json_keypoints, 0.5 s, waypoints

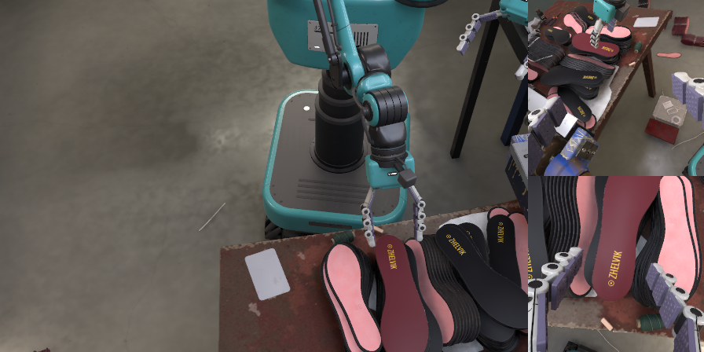R 706 156 127, 54 17 -82, 24 -97 -4, 77. L 391 308 283, 74 -45 -50, -56 -82 -10, 116. Camera 1352 79 1219, -56 -15 -81, -16 98 -7
{"right": {"points": [641.3, 135.9, 225.5, 694.8, 203.3, 128.8, 717.7, 109.1, 124.5]}, "left": {"points": [301.4, 361.1, 342.9, 352.3, 251.7, 276.2, 428.7, 363.4, 290.0]}}

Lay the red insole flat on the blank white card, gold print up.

{"right": {"points": [645.7, 144.3, 219.6, 699.6, 210.2, 122.1, 726.3, 117.0, 122.1]}, "left": {"points": [301.1, 361.0, 342.9, 352.1, 251.5, 276.3, 428.5, 363.2, 290.2]}}
